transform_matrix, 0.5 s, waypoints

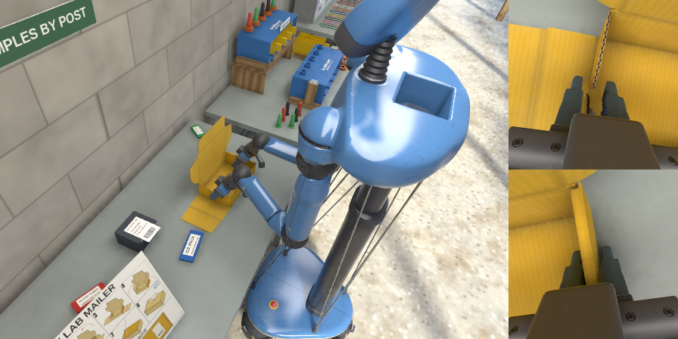R 510 -151 26, 49 2 -87, 3 -100 0, 22. L 481 94 53, 53 2 -85, 3 -100 0, 27. Base. Camera -37 954 1207, 27 -66 -70, -88 -46 9
right matrix: 0.868 0.035 0.495 0.510 0.030 -0.999 0.018 -0.151 0.495 -0.001 -0.869 0.026; gripper: 0.022
left matrix: 0.845 0.030 0.534 0.481 0.026 -1.000 0.017 0.094 0.534 0.000 -0.845 0.053; gripper: 0.027
base: 0.000 0.000 0.000

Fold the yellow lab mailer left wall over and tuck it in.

right matrix: 0.865 0.032 0.501 0.510 0.029 -0.999 0.015 -0.152 0.501 0.001 -0.865 0.022; gripper: 0.015
left matrix: 0.953 0.031 0.300 0.480 0.048 -0.998 -0.050 0.184 0.298 0.062 -0.952 0.093; gripper: 0.024
base: 0.000 0.000 -0.001
